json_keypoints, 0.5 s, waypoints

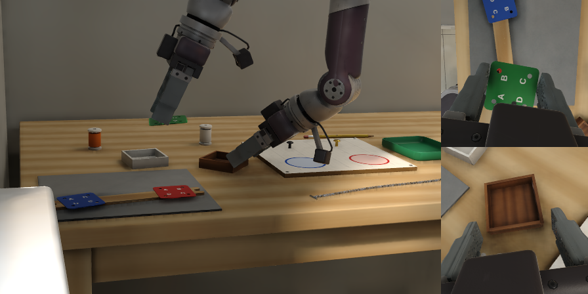R 556 -172 29, 76 8 -64, 10 -100 -1, 84. L 586 55 138, 30 28 -91, 62 -78 -3, 59. Camera -19 883 335, 50 -83 -24, -85 -52 3
{"right": {"points": [463.9, -181.4, 105.5, 550.5, -120.0, 29.0, 560.6, -224.0, 28.3]}, "left": {"points": [550.6, 22.0, 247.6, 611.1, 24.6, 136.7, 561.8, 86.3, 139.4]}}

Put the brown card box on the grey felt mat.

{"right": {"points": [476.9, -180.5, 92.4, 563.3, -118.9, 15.8, 573.6, -222.9, 15.1]}, "left": {"points": [540.7, -5.6, 259.6, 594.3, 4.8, 146.6, 541.8, 55.7, 150.2]}}
